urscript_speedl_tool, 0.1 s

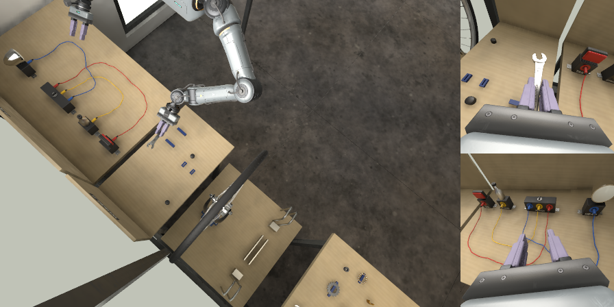R -624 1248 948, -30 58 -76, -93 0 36, 42. L -198 1324 479, -45 58 -68, -84 0 55, 15. Base. Camera 1458, 11 95 28, 99 -11 0

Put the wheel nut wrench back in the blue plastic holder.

speedl(in_tool([0.000, 0.000, 0.000, 0.00, 0.00, 0.00]), a=5) # right
rq_move(142) # right
speedl(in_tool([-0.244, -0.073, -0.014, 0.46, 0.03, -0.26]), a=5) # left
rq_move(255) # left
set_base([0.000, 0.000, 0.00])
